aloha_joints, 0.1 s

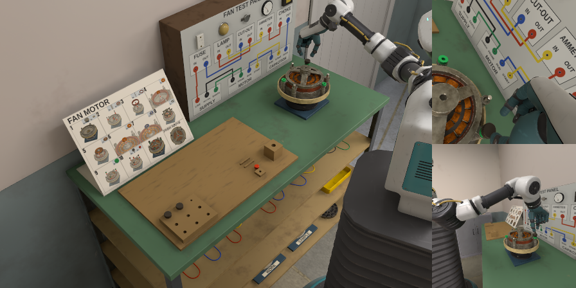R joints 35 62 71 70 -79 -27, 486 -617 185, 1 0 -100, 98 18 1, 15, tips 15 26 124, 15 69 125, 7 43 74, -10 40 66, -21 39 60. Torso joints 344. Base. Camera 94 905 1098, 36 -65 -67, -89 -45 -4
[0.618, 1.076, 1.233, 1.218, -1.380, -0.469, 0.15, 0.015, 0.026, 0.124, 0.015, 0.069, 0.125, 0.007, 0.043, 0.074, -0.010, 0.040, 0.066, -0.021, 0.039, 0.060, 0.344, 0.000, 0.000, 0.000]

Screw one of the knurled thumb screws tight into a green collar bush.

[0.580, 1.095, 1.247, 1.245, -1.354, -0.464, 0.15, 0.015, 0.027, 0.124, 0.014, 0.069, 0.125, 0.007, 0.043, 0.073, -0.010, 0.040, 0.066, -0.021, 0.039, 0.060, 0.344, 0.000, 0.000, 0.000]
